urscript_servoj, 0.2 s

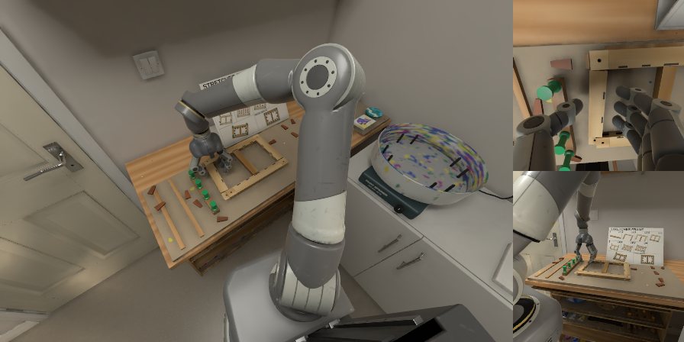R joints 33 36 62 107 -59 72 104, 557 115 71, 0 -4 -100, 18 -98 4, 54, tips 0 -39 175, 30 38 178, 0 38 178, -30 38 178. Torso joints 707. Camera 11 130 691, 59 -22 -78, -35 -94 0
servoj([0.5808, 0.6265, 1.0821, 1.8644, -1.0288, 1.2653, 1.8224])
rq_move(165)
set_thumb([0.000, -0.039, 0.175])
set_index([0.030, 0.038, 0.178])
set_middle([0.000, 0.038, 0.178])
set_ring([-0.030, 0.038, 0.178])
set_torso([0.707])

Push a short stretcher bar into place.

servoj([0.5793, 0.6284, 1.0797, 1.8674, -1.0295, 1.2600, 1.8280])
rq_move(164)
set_thumb([0.000, -0.040, 0.175])
